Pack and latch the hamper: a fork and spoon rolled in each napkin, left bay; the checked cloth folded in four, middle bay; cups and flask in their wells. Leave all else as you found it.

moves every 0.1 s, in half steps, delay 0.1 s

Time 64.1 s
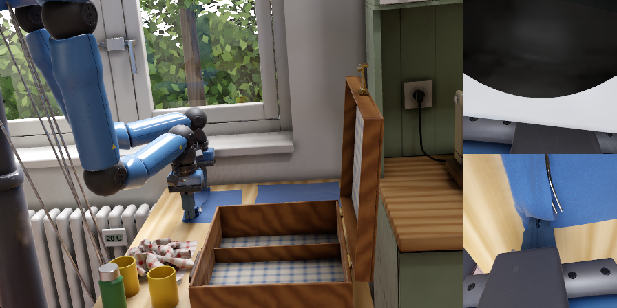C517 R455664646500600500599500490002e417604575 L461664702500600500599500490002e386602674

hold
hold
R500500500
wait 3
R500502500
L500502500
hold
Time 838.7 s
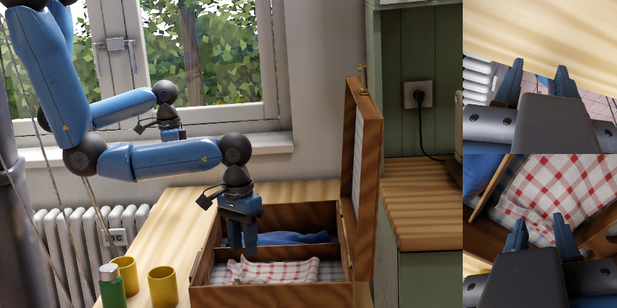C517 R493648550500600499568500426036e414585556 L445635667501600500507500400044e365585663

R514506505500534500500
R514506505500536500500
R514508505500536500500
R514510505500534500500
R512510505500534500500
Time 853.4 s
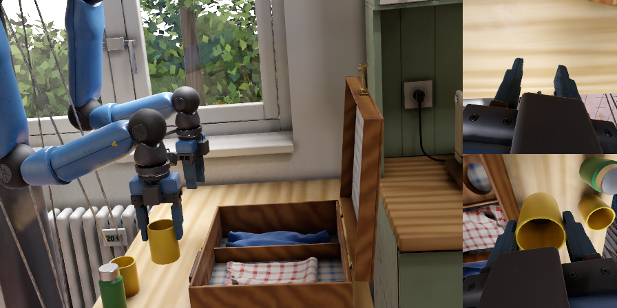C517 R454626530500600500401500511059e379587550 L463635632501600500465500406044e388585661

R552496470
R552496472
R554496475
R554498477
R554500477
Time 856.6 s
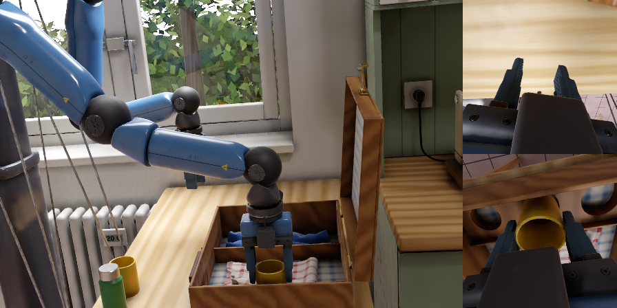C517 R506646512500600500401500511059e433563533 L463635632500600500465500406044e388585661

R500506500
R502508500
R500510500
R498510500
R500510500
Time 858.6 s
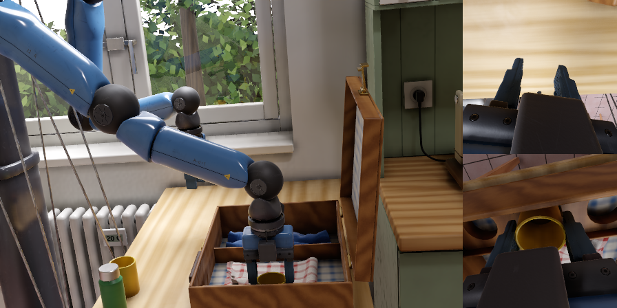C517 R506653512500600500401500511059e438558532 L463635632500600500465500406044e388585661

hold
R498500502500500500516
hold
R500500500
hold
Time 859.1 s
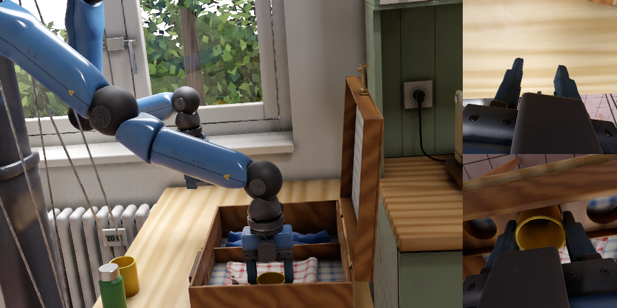C517 R506653512500600500401500511059e437559532 L463635632500600500465500406044e388585661

hold
hold
hold
hold
R500482500
R500464500
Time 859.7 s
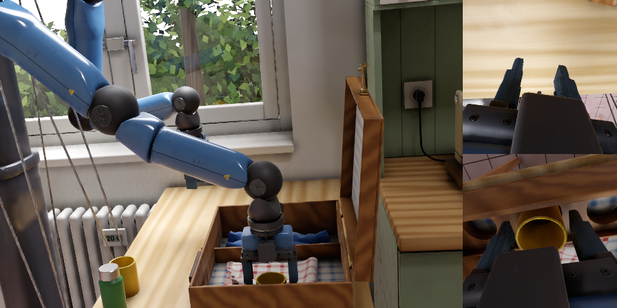C517 R506652512500600500401500511075e437558532 L463635632500600500465500406044e388585661

R496446502
R490432503
R471436510
R451450518
R438470525
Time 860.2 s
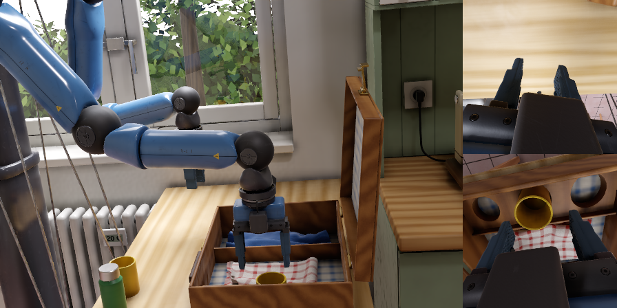C517 R502637514501600500401501511075e427568535 L463635632500600500465500406044e388585661

R430486528
R428496532
R429498534
R431498534
R431500536
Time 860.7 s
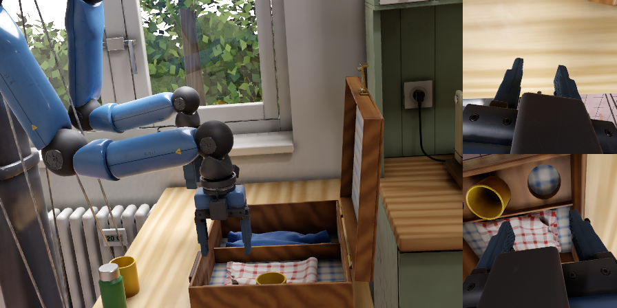C517 R483633522501600500401501511075e408580542 L463635632500600500465500406044e388585661

R431500536
R431500536
R431500536
R431502536
R433504534
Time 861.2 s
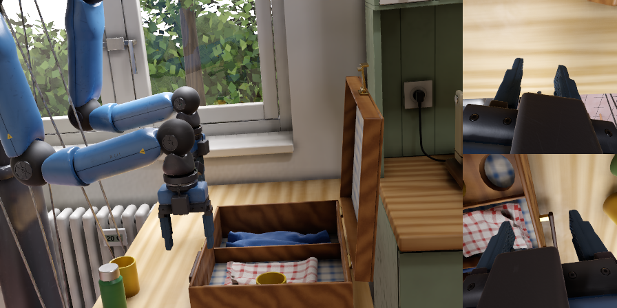C517 R464633532501600500401501511075e388586548 L463635632500600500465500406044e388585661

R433504536
R433504536
R433506536
R431508534
R430510532
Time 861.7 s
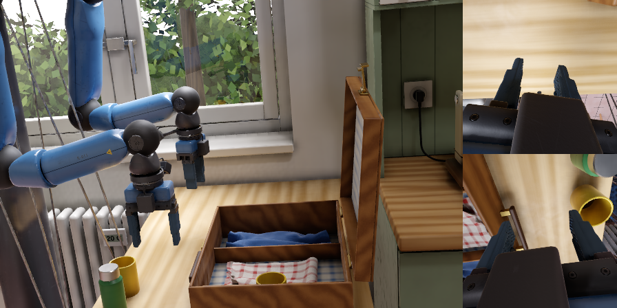C517 R446635542500600500401500511075e369587552 L463635632500600500465500406044e388585661

R430512530
R432518528
R436530523
R445542519
R467558511
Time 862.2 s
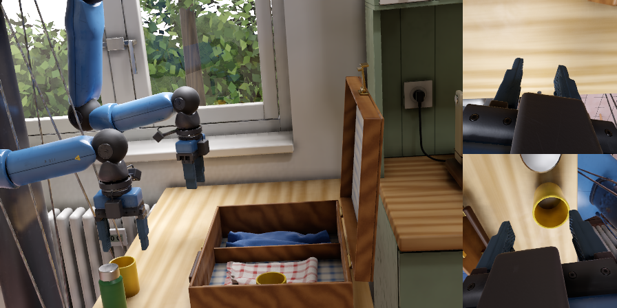C517 R427641549500600500401500511075e349583552 L463635632500600500465500406044e388585661

R486568503
R498556500
R500536500
R500516500
R500504500
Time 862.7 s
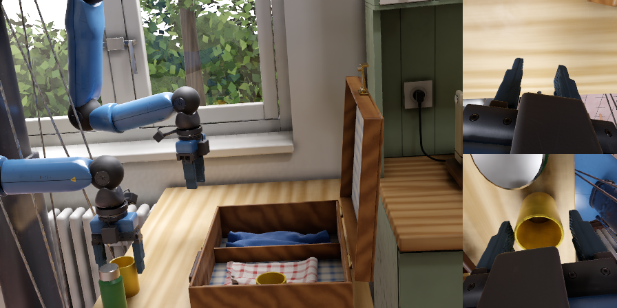C517 R424654550500600500401500511075e345582551 L463635632500600500465500406044e388585661

hold
hold
R502498502500500500495
hold
R502500502
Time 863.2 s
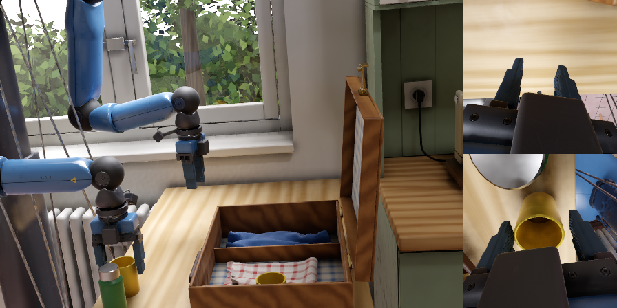C517 R424654550500600500401500511075e345582551 L463635632500600500465500406044e388585661

hold
R500500500
hold
hold
R500500500500500500495
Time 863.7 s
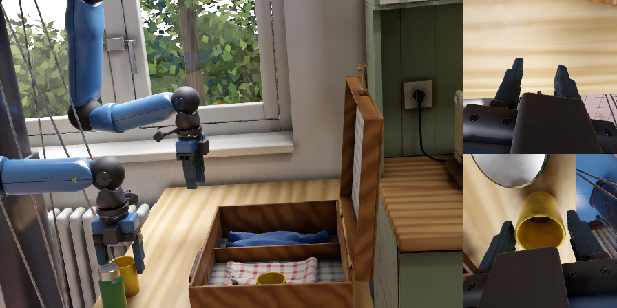C517 R425654550500600500401500511070e346583551 L463635632500600500465500406044e388585661

hold
R500500500500500500495
hold
R500498500500500500495
hold
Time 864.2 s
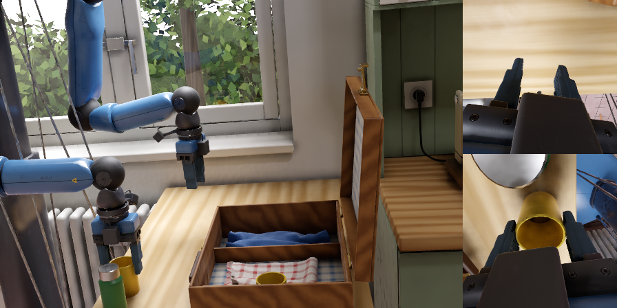C517 R425654550500600500401500511059e346583551 L463635632500600500465500406044e388585661

hold
R500500500
R500500500500500500495
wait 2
R500486500
R500470500
R500456498
R502444498500500502500
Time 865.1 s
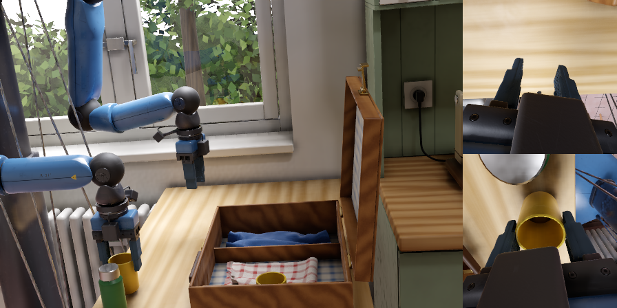C517 R425651550500600500401500511059e345582551 L463635632500600500465500406044e388585661

R508440495
R515442491
R523446484
R528450480
R536458475
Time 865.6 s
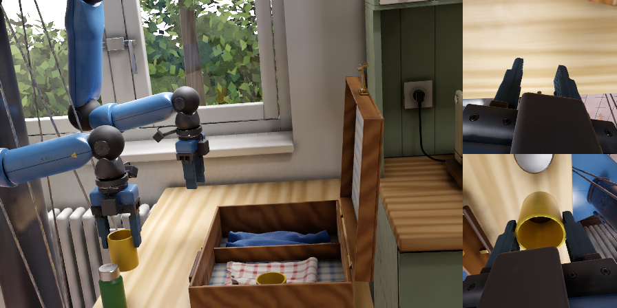C517 R428636548500600500401500511059e348583552 L463635632500600500465500406044e388585661

R542468470
R543474466
R545480464
R547484464
R547488464
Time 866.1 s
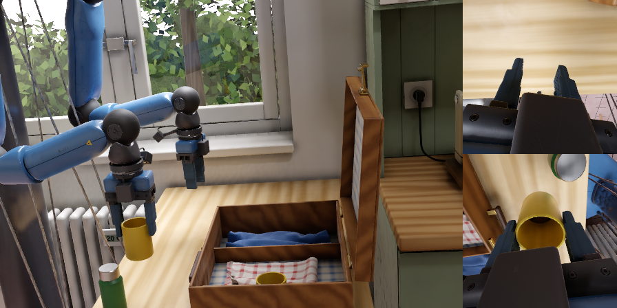C517 R439627540499600500401499511059e362586553 L463635632500600500465500406044e388585661

R547492464
R549494464
R549496464
R551498466
R551498468
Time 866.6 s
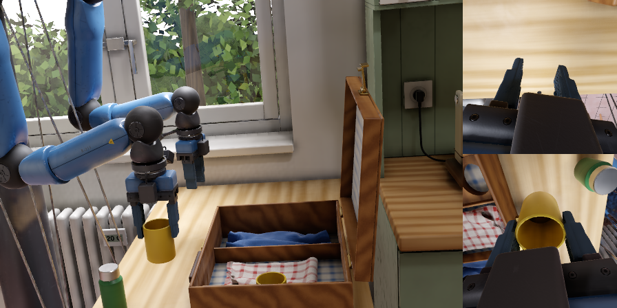C517 R452625529499600500401499511059e378587550 L463635632501600500465500406044e388585661

R552498470
R554500471
R554500471
R554500471
R554500473
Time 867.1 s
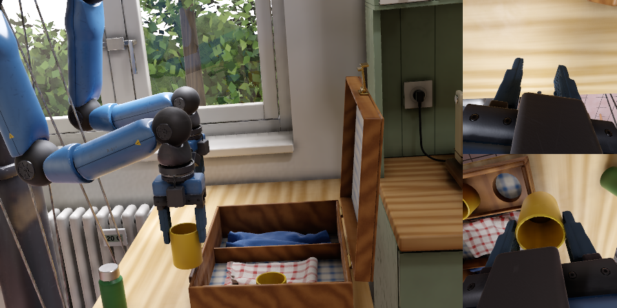C517 R467625521499600500401499511059e393585545 L463635632500600500465500406044e388585661

R554506477
R552514480
R537532487
R521548492
R508558497
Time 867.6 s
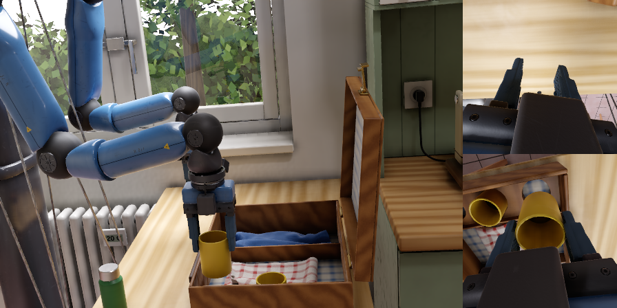C517 R480630515499600500401499511059e406580540 L463635632500600500465500406044e388585661

R500556500
R498544502
R498528502
R500514500
hold
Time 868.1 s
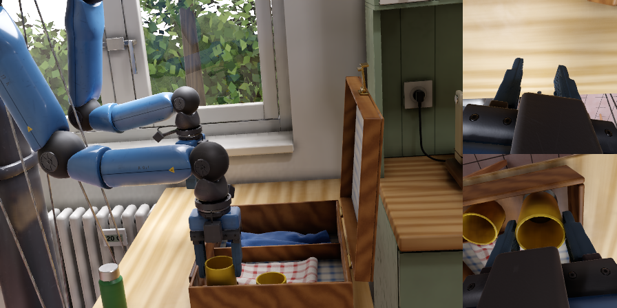C517 R481643515499600500401499511059e406580540 L463635632500600500465500406044e388585661

R500498500
hold
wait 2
R500502500
R500506500
R500506500
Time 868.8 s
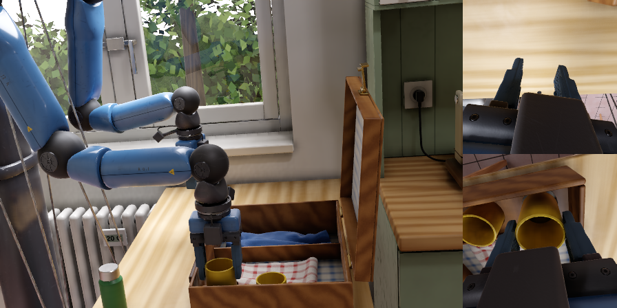C517 R481643515499600500401499511059e406580540 L463635632500600500465500406044e388585661

R500508500
R500508500
R498506500
R500506500
R500508500
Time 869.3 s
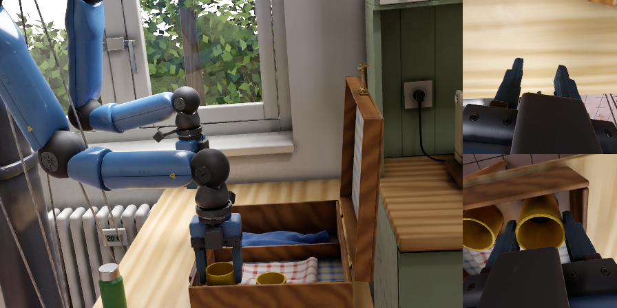C517 R481646515499600500401499511059e406580540 L463635632500600500465500406044e388585661

R500508500
R500510500
R500510500
R500510500
R500510502
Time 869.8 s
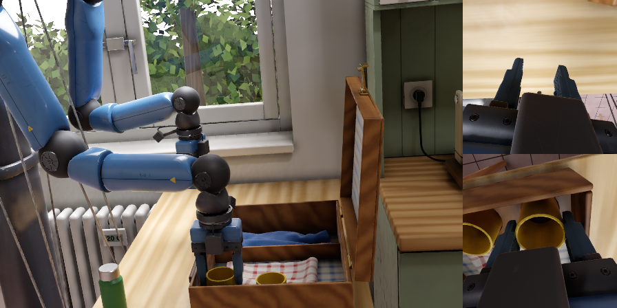C517 R481648515499600500401499511059e407580540 L463635632500600500465500406044e388585661

R500510502
R500510500
R498508500
R500506500
R500506500
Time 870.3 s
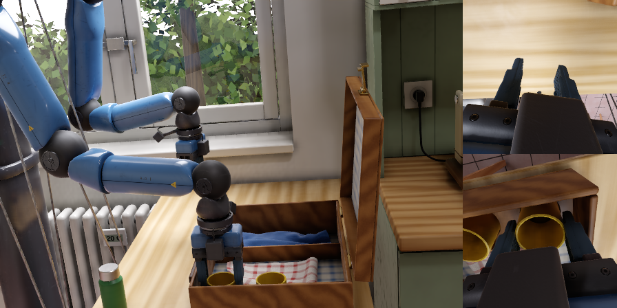C517 R481651515499600500401499511059e407580540 L463635632500600500465500406044e388585661

R500504500
R498504500
R498506500
R500508500
R500500500
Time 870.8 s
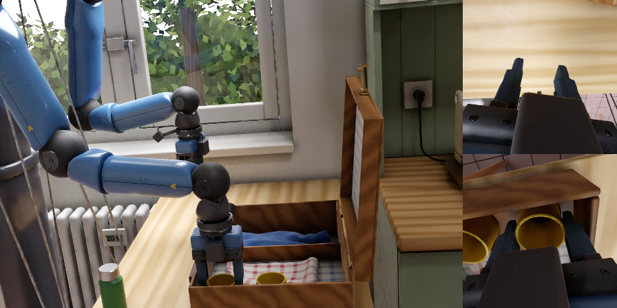C517 R481652515500600500401500511059e407580540 L463635632501600500465500406044e388585661

hold
R502500500500500500500
R500500500
hold
hold
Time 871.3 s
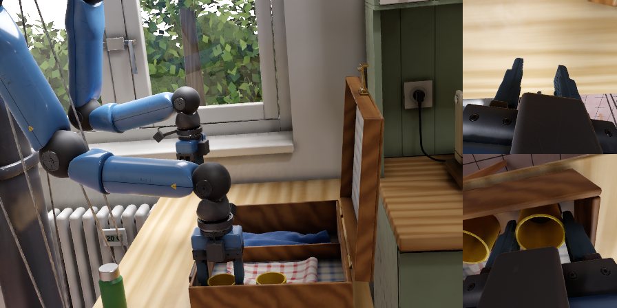C517 R482652515500600500401500511059e407580540 L463635632500600500465500406044e388585661

R498500500500500500510
R500500500500500500507
hold
hold
hold
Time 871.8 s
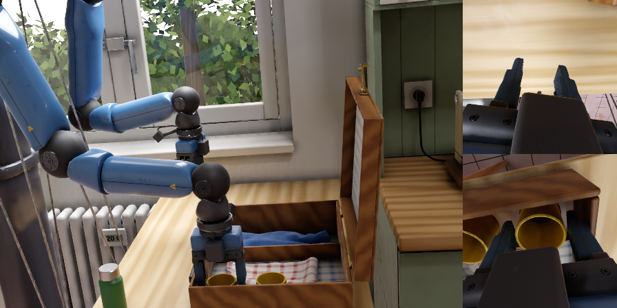C517 R481652515500600500401500511069e407580540 L463635632500600500465500406044e388585661

hold
hold
hold
R500484500
R500468500
R498450500
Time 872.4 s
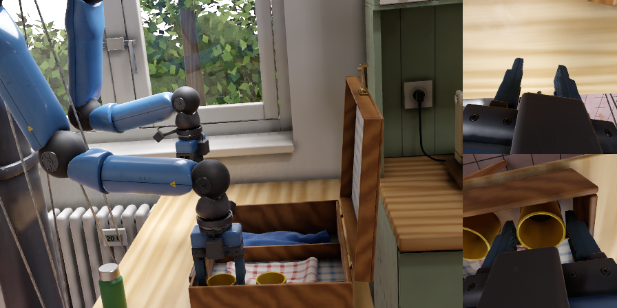C517 R482650515500600500401500511066e406580540 L463635632500600500465500406044e388585661

R494438500
R482438503
R466446507496500502500
R449462512494498502500
R437480515494494500500
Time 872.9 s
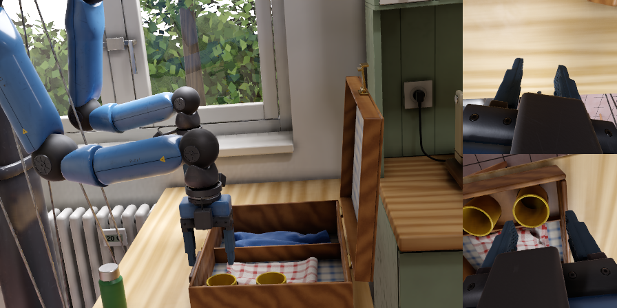C517 R476635516500600498401500510066e402582541 L463635632500600500465500406044e388585661

R433490514492492501500
R433492514492490501500
R431494516492490501500
R431496516492490501500
R433498514492492503500
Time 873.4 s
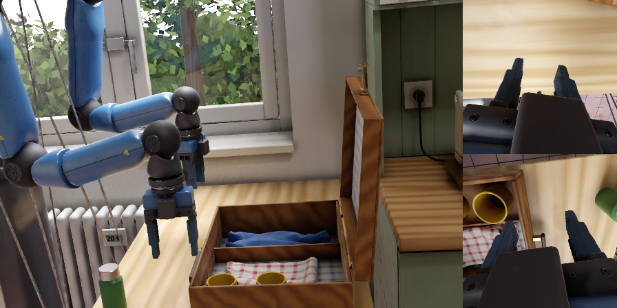C517 R458632520500600491400501502066e384586548 L463635632500600500465500406044e388585661

R433498516494492502500
R433500516492492501500
R433502514492494499500
R433504514492494501500
R433506514492494501500
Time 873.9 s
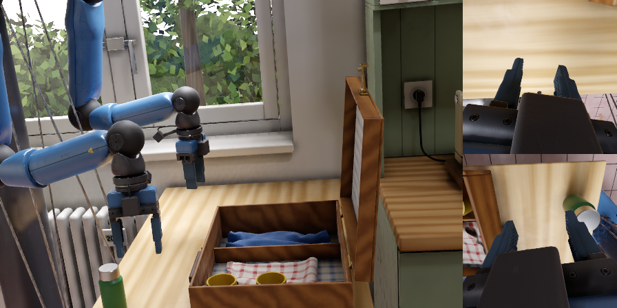C517 R439632524501599484400500495066e365586553 L463635632500600500465500406044e388585661

R435508513494494500500
R439516513496496500500
R451534510498496500500
R466548505
R484546503500498500500
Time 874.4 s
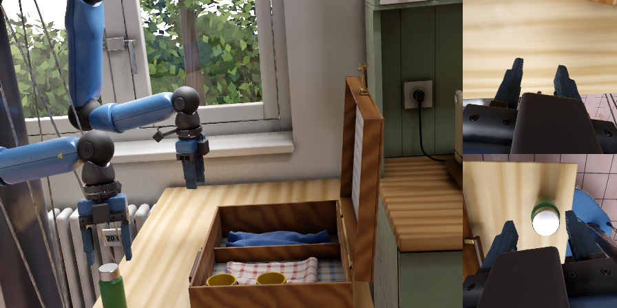C517 R424638527502598479401500490066e346582557 L463635632501600500465500406044e388585661

R496532502
R500516500
hold
hold
hold
hold
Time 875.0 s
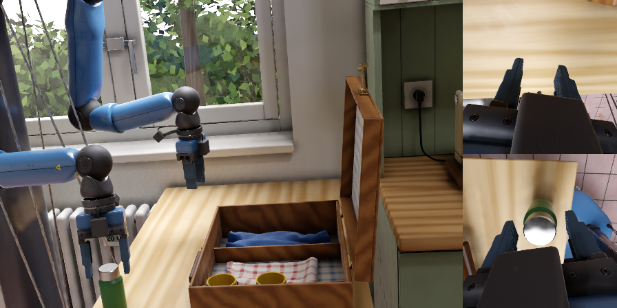C517 R422643528502598479401500489066e344582558 L463635632500600500465500406044e388585661

R500502500
R502504500
R502504500
hold
hold
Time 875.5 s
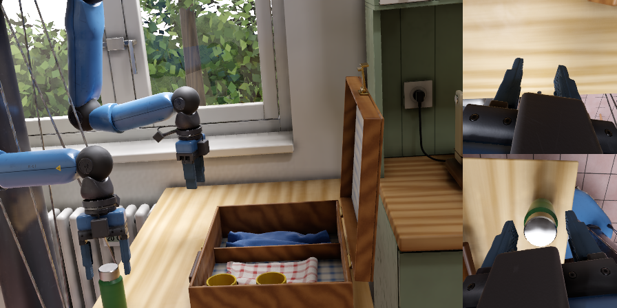C517 R423644528502598479401500489066e344582558 L463635632500600500465500406044e388585661

hold
R500500500500500500460
R500500500500500500460
R500500500500500500460
hold
R498500500500500500460
R498500500500500500460
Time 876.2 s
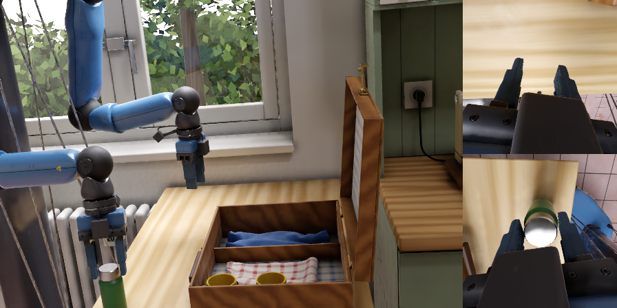C517 R423644528502598479401500489042e344582558 L463635632500600500465500406044e388585661

R500498500500500500490
R500500500500500500490
R500498500500500500490
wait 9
R500484502
R500470502
R502456500500498500500
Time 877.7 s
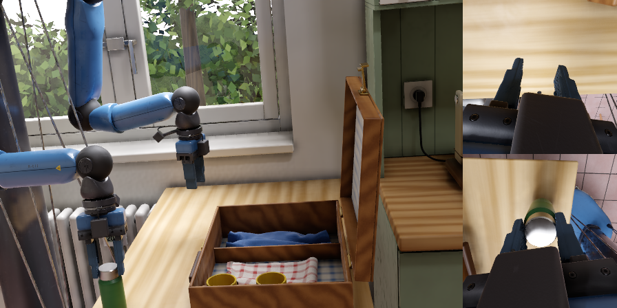C517 R423643528502598480401500489041e344582558 L463635632500600500465500406044e388585661

R504446500500494500500
R510442499500490498500
R518446497500486500500
R526450496500480500500
R532452495500476500500
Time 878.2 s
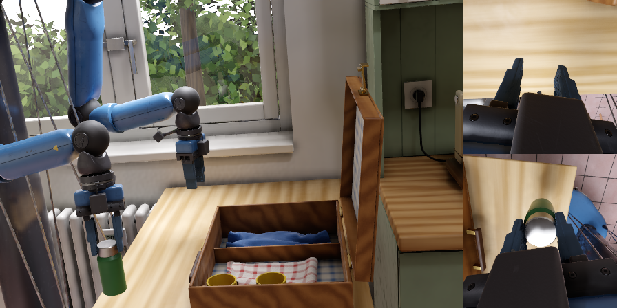C517 R425629527504598480402500482041e346582558 L463635632500600500465500406044e388585661

R532460495500474500500
R536468493500474500500
R538472493500476500500
R540474493500476500500
R542478493500474500500
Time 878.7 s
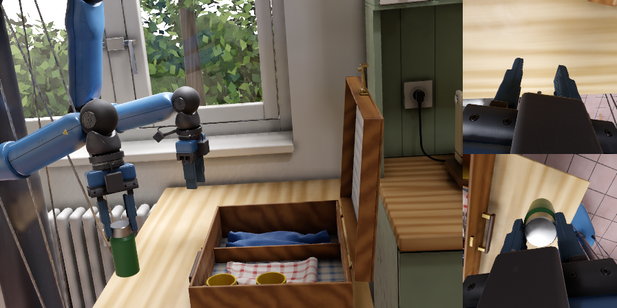C517 R434619526508598482409500459041e355585556 L463635632500600500465500406044e388585661

R546482492500474500500
R545484490500476500500
R547486490498476498500
R549490490498474498500
R551494490500474500500
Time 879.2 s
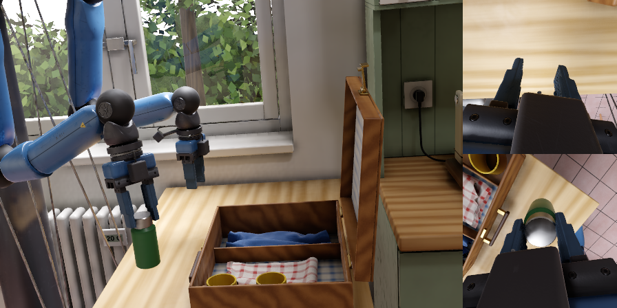C517 R447615523513598484421500439041e367587553 L463635632500600500465500406044e388585661

R553496490500474500500
R555496487500476500500
R555496487500476500500
R557496489500476498500
R557496489500478498500
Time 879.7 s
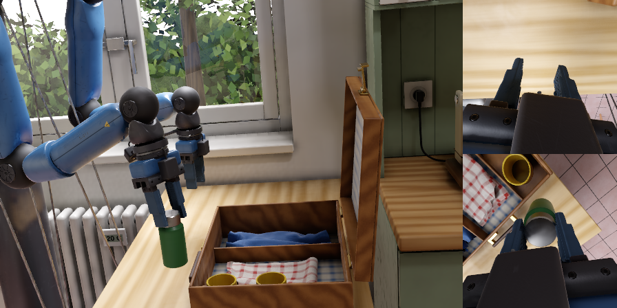C517 R461614520516598487438500421041e381587549 L463635632500600500465500406044e388585661

R555498489500482500500
R555498491500482500500
R555496491500482500500
R555496491500484500500
R555498489500486500500
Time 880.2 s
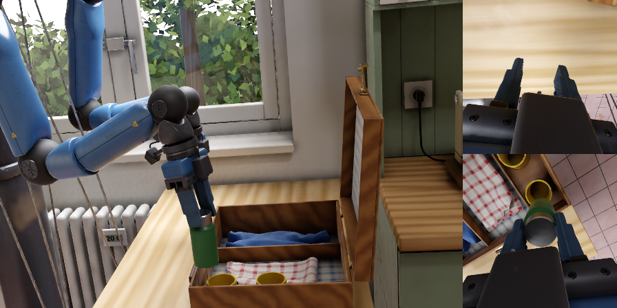C517 R477614517518598491454500411041e395584544 L463635632500600500465500406044e388585661

R555498491500486498500
R555496491500488498500
R555496491500490500500
R557498491500490500500
R558498493500492498500
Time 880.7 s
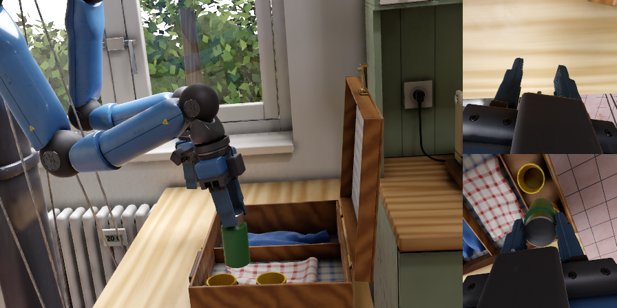C517 R493614514519598493465500406041e408579540 L463635632500600500465500406044e388585661

R556496493500494498500
R556496493500494500500
R556498493500494500500
R556498493
R556498493500496498500
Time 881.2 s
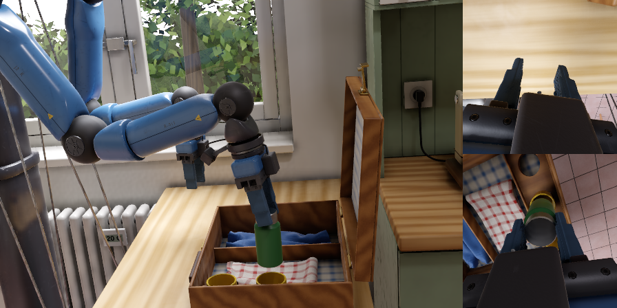C517 R509614512520598494472500404041e422572537 L463635632500600500465500406044e388585661

R556498493
R556500493500498500500
R556500493
R554500496
R540500497
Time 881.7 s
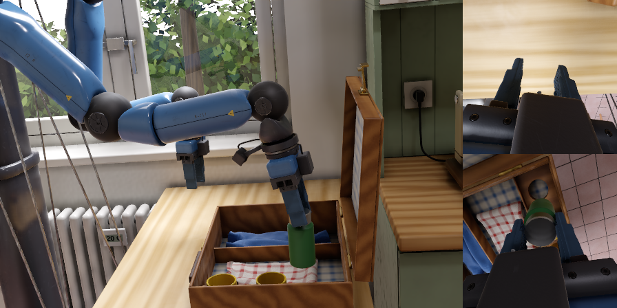C517 R524615510520598495474500403041e436560534 L463635632500600500465500406044e388585661

R526500498
R512500499
hold
hold
hold
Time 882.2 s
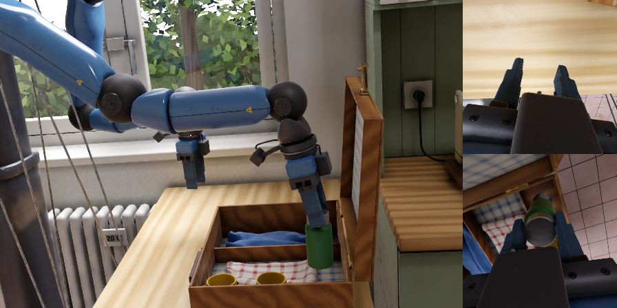C517 R531616509520598495474500404041e442553533 L463635632500600500465500406044e388585661

hold
R500502500 L500504500
R500514500e500516500 L500516500e500516500
R498530500e500534500 L498532500e500534500
R498544500e500542500 L498544500e500542500
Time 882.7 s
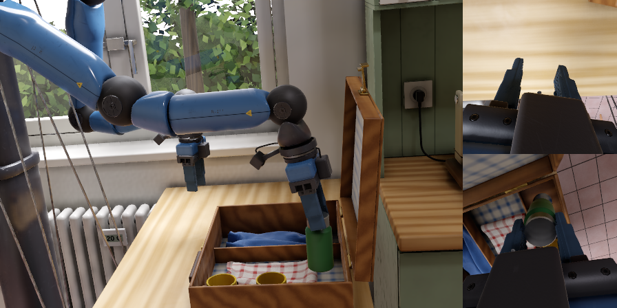C517 R531618509520598495474500404041e442554533 L463638632500600500465500406044e388586661

R500546500e502540500 L500548500e500540500
R500544500e500540500 L500546500e500540500
R500538500e500540500 L500540500e500540500
R500532502e500540500 L498534502e500540500
R500518502e500538500 L498520502e500536500
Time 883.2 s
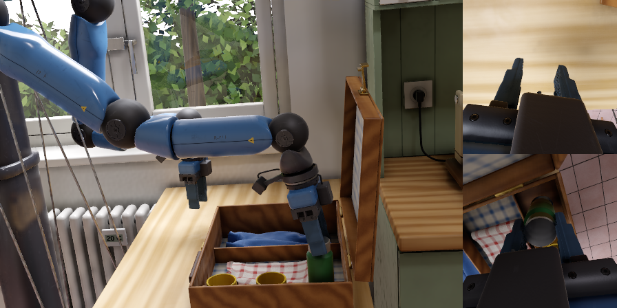C517 R531631509520598495474500404041e442565533 L463650632500600500465500406044e388597661

L500506500
hold
R498498500
hold
hold
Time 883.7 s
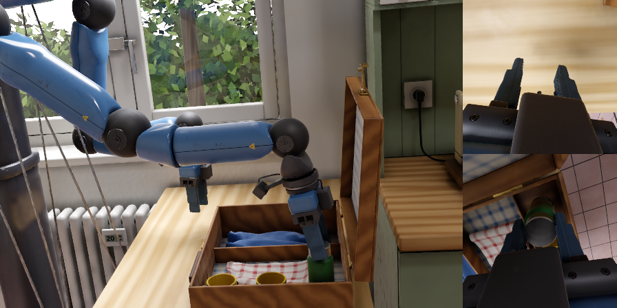C517 R531632509520598495474500404041e442570533 L463652632500600500465500406044e388602661

R498500498
R498504498
R498506498
R498508498
R498508500
R498506500
